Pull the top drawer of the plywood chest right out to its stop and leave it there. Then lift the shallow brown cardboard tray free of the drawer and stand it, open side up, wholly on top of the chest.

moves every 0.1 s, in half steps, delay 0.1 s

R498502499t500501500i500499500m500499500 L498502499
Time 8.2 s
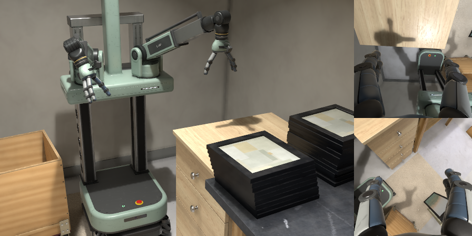C524 R415657664547583470468484406126t500425646i512574647m488574647e381616704 L549644716500600499407500462126t500575645i512426647m488426647e531593732

R507514494498498499500t500512500i500488500m500488500
R523534489496496500500
R546560482489492499500t500511499i500489499m500489499
R566584476485490500500t500507499i500490499m500490499 L496500498
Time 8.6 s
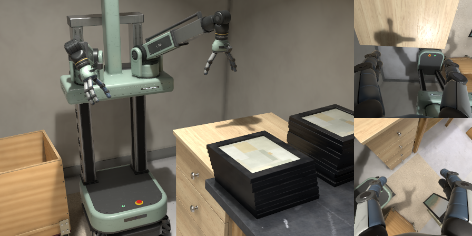C524 R418661663548582469470482406107t500437646i512561647m488561647e384620704 L550644716500600499407500462126t500575645i512426647m488426647e531593732

R579600473480486500500t500506500i500489500m500489500
R586610472476484500500t500506500i500488500m500488500
R588612472472482498500t500506500i500488500m500488500
R590614473470480499500t500507500i500488500m500488500 L498502499
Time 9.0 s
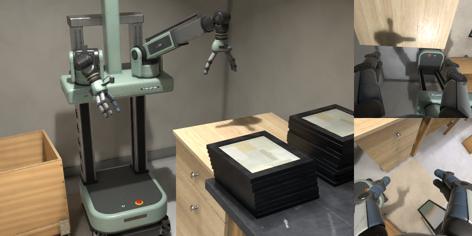C524 R430675659550579465477473407089t500443646i512550647m488550647e390630703 L549644716500600499407500462126t500575645i512426647m488426647e530593732

R591612476468476498500t500508500i500490500m500490500
R590614478465474499500t500509500i500495500m500495500
R590614482461474499500t500509500i500496500m500496500
R589614484459474498500t500509500
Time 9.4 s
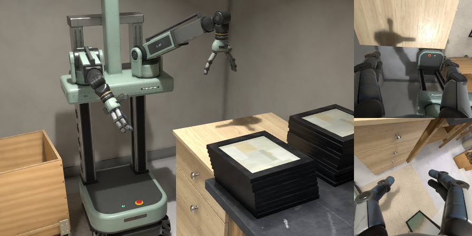C524 R447695654557570457491454412068t500454646i512540647m488540647e402652703 L549644716500600499407500462126t500575645i512426647m488426647e531593732

R587610488459472498500t500501500i500496500m500496500
R585606489459472498500t500511499i500489499m500489499
R579602491459470498500t500505500i500496500m500496500
R578600494459472498500t500514498i500492499m500492499
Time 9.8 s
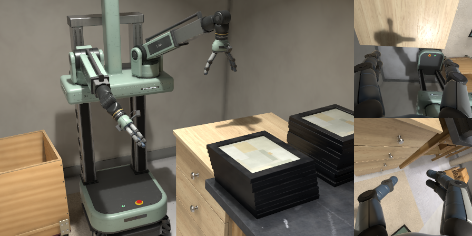C524 R462712653565559452503435424052t500463645i512532646m488532646e411670703 L549644716500600499407500462126t500575645i512426647m488426647e531593732

R575594495459470498500t500498500i500506500m500506500
R572592496459472498500
R579586495461474499500
R592584492465476499500
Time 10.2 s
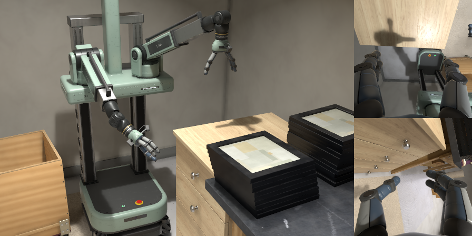C524 R475726652573547451513419443057t500462645i512537646m488537646e418688701 L549644716500600499407500462126t500575645i512426647m488426647e531593732

R607576488473482501500
R618566484482488500500
R611550483
R594536487496496500500
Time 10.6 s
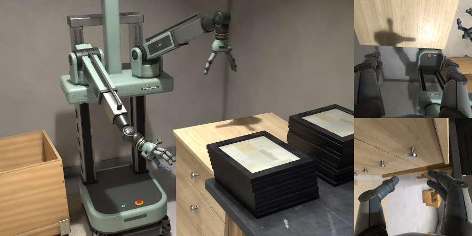C524 R494737650577541452518413455059t500461645i512538646m488538646e432701697 L549644716500600499407500462126t500575645i512426647m488426647e530593732

R564522490
R536512495
hold
hold
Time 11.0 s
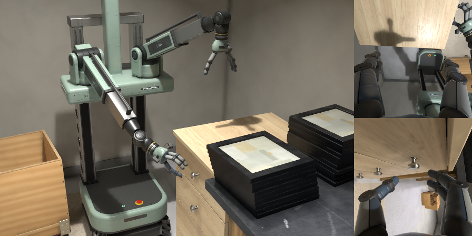C524 R503740649578541452518412455059t500461645i512538646m488538646e440704695 L549644716500600499407500462126t500575645i512426647m488426647e530593732

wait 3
R496502498
hold
R495504497
hold
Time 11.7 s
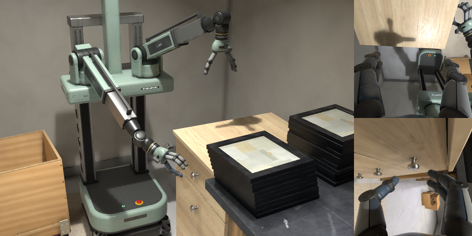C524 R502740648578541452518412455059t500461645i512538646m488538646e440704695 L549644716500600499407500462126t500575645i512426647m488426647e530593732

hold
hold
R500502500t500501500i500499500m500499500
R510504498t500505500i500495500m500495500
R524508496
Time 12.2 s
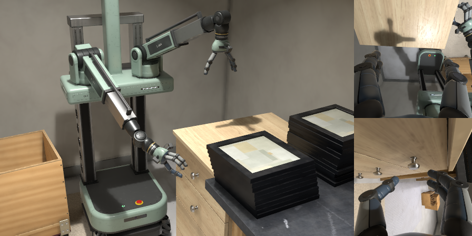C524 R502740648578541452518412455059t500462645i512538646m488538646e439704695 L549644716500600499407500462126t500575645i512426647m488426647e530593732

R539514492t500505500i500495500m500495500
R550518488t500505500i500495500m500495500
R551520486t500505500i500495500m500495500
R547518484t500505500
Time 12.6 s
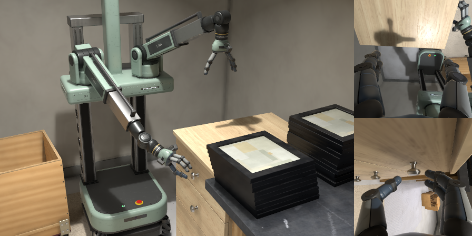C524 R510742647578541452518412455045t500469645i512531646m488531646e446707693 L549644716500600499407500462126t500575645i512426647m488426647e530593732

R537516486t500505500i500496500m500496500
R526512488t500505500i500496500m500496500
R514508493t500505500i500496500m500496500
Rt500505500i500496500m500496500
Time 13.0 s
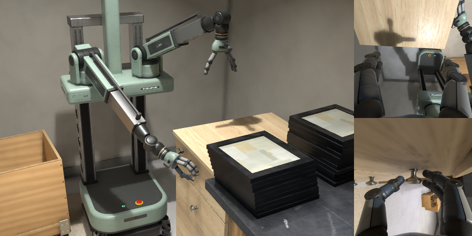C524 R515744645578541452518412455035t500474645i512526646m488526646e451708690 L549644716500600499407500462126t500575645i512426647m488426647e530593732

Rt500505500i500496500m500496500
Rt500505500i500496500m500496500
Rt500499500i500496500m500496500
Ri500495500m500501500
hold
Ri500495500
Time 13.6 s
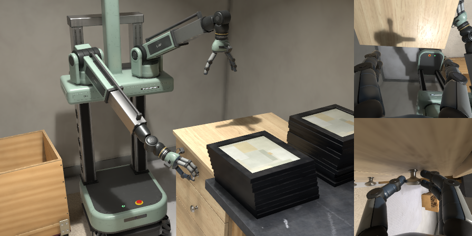C524 R515744645578540452518412455030t500475646i512521647m488524646e452708690 L549644716500600499407500462126t500575645i512426647m488426647e530593732

Ri500495500
R500504500i500495500
R495504497i500495500
R485504495i500494500
R474504490i500494500
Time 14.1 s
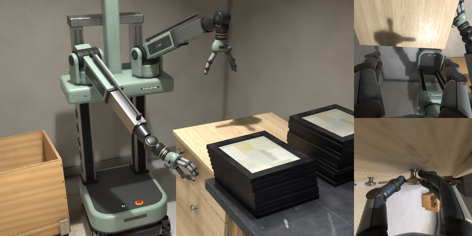C524 R515744644578540452518412455028t500475646i512517647m488525646e451709690 L550644716500600499407500462126t500575645i512426647m488426647e531593732

R463502485i500494500
R445504476i500492499
R425504467i500490498
R395504456i500487497
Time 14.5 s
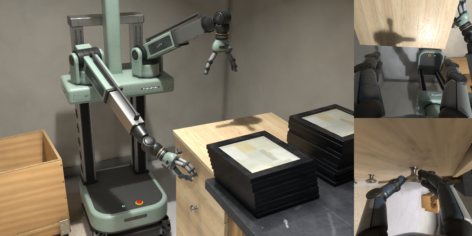C524 R511744643579541453519412456029t500475646i512518650m488525646e447708688 L550644717500600499407500462126t500575645i512426647m488426647e531593732

R377504447i500486497 L495500497
R371506446t500501500i500492497
R371508446t500512496i500485493m500492498
R369508446t500522491i500478489m500484495 L500502500
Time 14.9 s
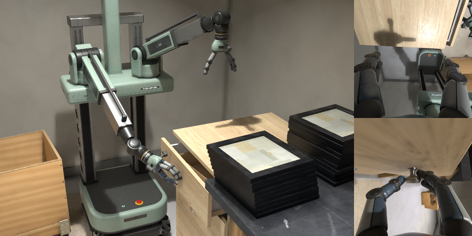C524 R491744635578540452518412456026t500476645i512515649m488524646e431708682 L549644716500600499407500462126t500575645i512426647m488426647e530593732

R367506445t500529487i500472486m500479493
R366504446t500527488m500480493
R366504446
R366504446
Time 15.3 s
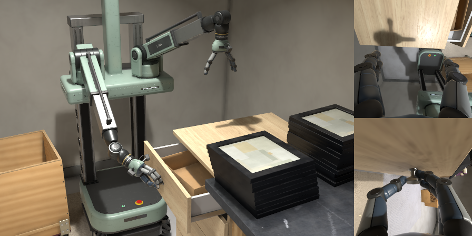C524 R471744627578541452519412456021t500479644i512513648m488522646e414709675 L549644716500600499407500462126t500575645i512426647m488426647e530593732

R367504445
R365504444
R365504444
R365504444
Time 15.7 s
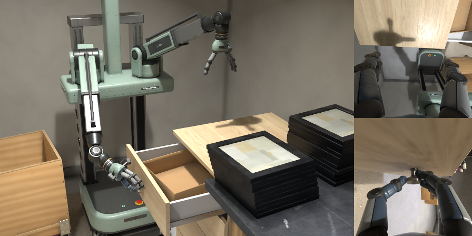C524 R451744618578541453519412456021t500479644i512513648m488522646e397709668 L549644716500600499407500462126t500575645i512426647m488426647e530593732

R367504445
R367504445
R367504445
R365504444
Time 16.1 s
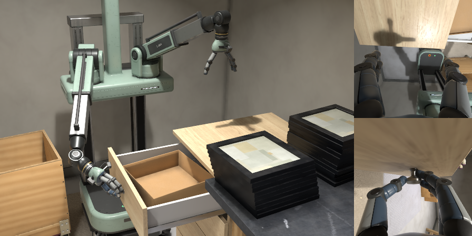C524 R433744611578541453519412456021t500479644i512513648m488522646e384709662 L549644716500600499407500462126t500575645i512426647m488426647e530593732

R369504446
R378504450
R394504457
R419504466
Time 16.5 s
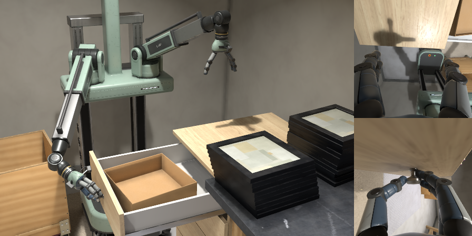C524 R413744603578541452519412456021t500479644i512513648m488522646e367710654 L549644716500600499407500462126t500575645i512426647m488426647e530593732

R443504476
R466504484
R482504492
hold
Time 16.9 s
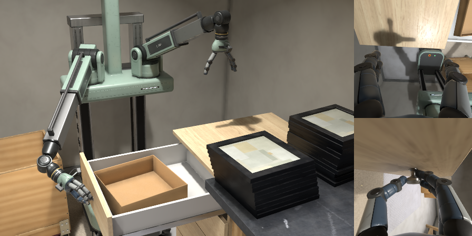C524 R405744600578541453519412456021t500479644i512513648m488522646e358711650 L549644716500600499407500462126t500575645i512426647m488426647e531593732

hold
hold
Rt500513495i500487495m500489497 L485512489498500499500t500488500i500512500m500512500
Rt500499500i500499500m500499500 L475524477496498498500
Rt500498500i500502500m500502500 L460540464493498497500t500489500i500511500m500511500
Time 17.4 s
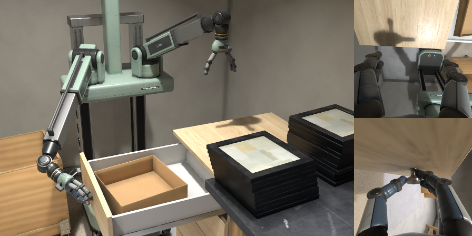C524 R405744600578541453519412456022t500478644i512513648m488522646e358711650 L549645716500600499407500462120t500569646i512432647m488432647e530593732

Rt500496500i500504500m500504500 L449552452490496493500t500493499i500510499m500510499
Rt500492500i500514499m500509500 L443560447488496492500t500494500i500511500m500511500
R485502495t500491501i500519498m500510501 L438564444487496494500t500494500i500511500m500511500
R471496500t500496501i500518497m500505501 L438564444487496494500t500493500i500512500m500512500
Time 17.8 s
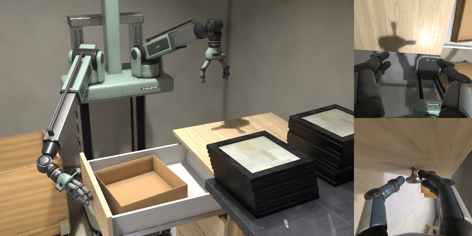C524 R405745599578541452519412456036t500472645i512522648m488528646e358711650 L541653708504600494408501460096t500559646i512446647m488446647e523600729

R459484507501502498500m500499500 L439564445487496494500t500493500i500512500m500512500
R455454512506512496500i500501500m500497500 L439564445487496494500t500492500i500512500m500512500
R459420512513522495500i500496501 L439564445487496494500t500492500i500512500m500512500
R473392510521532492500i500494501 L439564447487496494500t500491500i500512500m500512500
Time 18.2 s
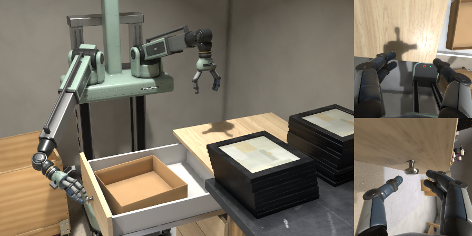C524 R398738601576541449515413452044t500470646i512533646m488530647e353705653 L530664698508599486409501458072t500549646i512461647m488461647e510612725

R487382505524536491500 L439562447487496494500t500491500i500510500m500510500
R498384504525540489500 L439564447487498494500t500491500i500505500m500505500
R506396505525540489500 L438562444487498494500t500489500i500503500m500503500
R514416509525542489500 L438564444487496494500t500489500i500502500m500502500
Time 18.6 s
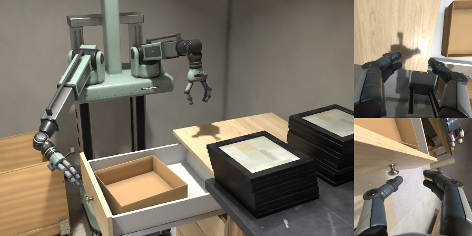C524 R396721601567545441501420440042t500470646i512529647m488529647e356690659 L522673690511597481410502456054t500540646i512469647m488469647e503619723

R519434511525540489500 L439564445487496494500t500494499i500507499m500507499
R524454515525542489500 L439564445487496494500t500496500i500501500m500501500
R529468518525542489500 L439564445487496494500t500492498i500506499m500506499
R533480520525542489500 L438564444487496494500t500498500i500498500m500498500
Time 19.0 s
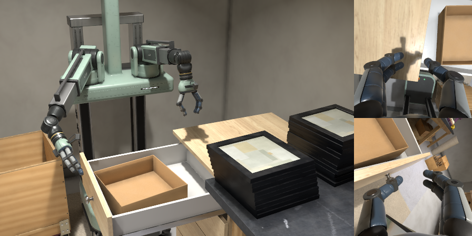C524 R400710603554551433479431431042t500470646i512529647m488529647e367674668 L512685680516595474411502454040t500530645i512473646m488473646e491631718

R536490521525540489500 L438564444487496494500
R538500522525540489500 L439564447487498494500
R538506522527542490500 L439564447487498494500
R540514523527542490500 L439564447487496494500
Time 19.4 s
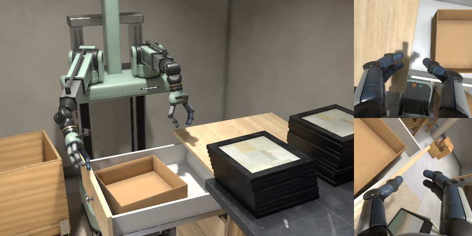C524 R405709607543558430462441428042t500470646i512529647m488529647e375670672 L503694672519593468412501452041t500530645i512472646m488472646e483638714

R543518522527542490500 L439564445487496494500
R544522525525542489500 L441566446487496494500
R546524524525542489500 L443568447487498494500
R545526526525542489500 L445572448487498494500
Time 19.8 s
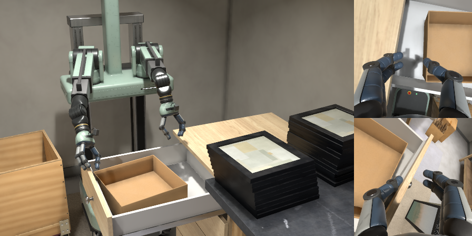C524 R413712611528567431440456433042t500470646i512529647m488529647e390668676 L493706662523589462413501450041t500530645i512472646m488472646e472651708

R546526524527542490500 L447574449489496495500
R544528523527542490500 L453580454488496497500
R548532520527542490500 L463584461491498496500
R551540517527542490500 L478576472
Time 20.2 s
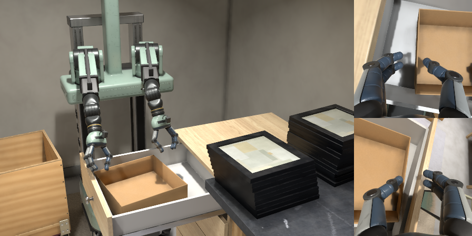C524 R421716615516576437424469443042t500470646i512529647m488529647e402667677 L485718653526586457414500448041t500530645i512472646m488472646e464662704

R554548512527540490500 L492564483496500498500
R550550506522534490500 L499540493
R541546502517526492500
R527534499511516496500
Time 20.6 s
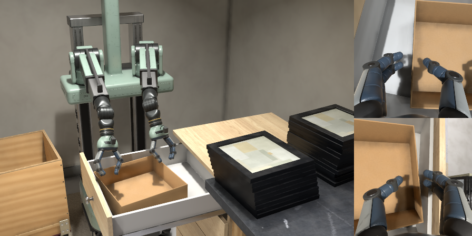C524 R428723617508582444413478455042t500470646i512529647m488529647e411669674 L485726651527585456414500448041t500530645i512472646m488472646e464669702

hold
hold
hold
hold
hold
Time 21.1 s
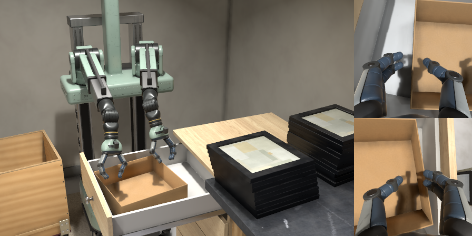C524 R431726617507584446411481459042t500470646i512529647m488529647e416671672 L485726651527585455414500448041t500530645i512472646m488472646e464669702

hold
L496502498
L496504498
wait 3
L500512496t500495500i500504500m500504500
L503526488
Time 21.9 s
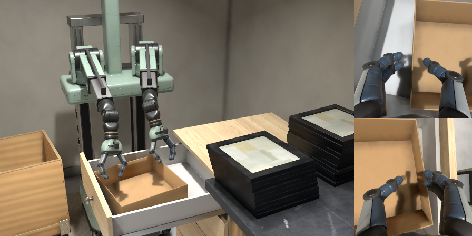C524 R431726617507584446411481459042t500470646i512529647m488529647e416671672 L484726651527585455414500448041t500530645i512472646m488472646e464670702

L508540482i500504500m500504500
L511548476t500495500i500504500m500504500
L512550475t500495500i500504500m500504500
L511550476i500504500m500504500
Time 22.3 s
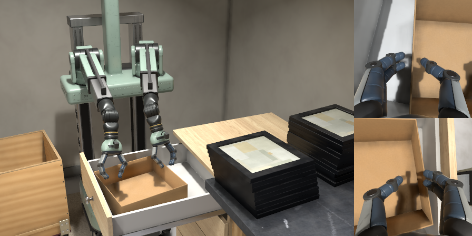C524 R431726617507584446411481459042t500470646i512529647m488529647e416671672 L486733648527585456414500448028t500522645i512477646m488477646e465676698

L511542481t500495500i500504500m500504500
L509532485t500496500i500504500m500504500
L504520491t500496500i500504500m500504500
Lt500496500i500504500m500504500
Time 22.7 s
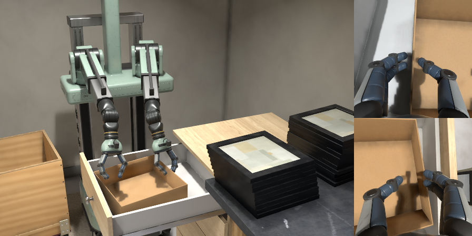C524 R431726617507584446411481459042t500470646i512529647m488529647e416671672 L488739645527585456414500448019t500517645i512482646m488482646e467681695

Lt500496500i500504500m500504500
L498502499t500496500i500504500m500504500
Lt500496500i500504500m500504500
Lt500496500i500504500m500504500
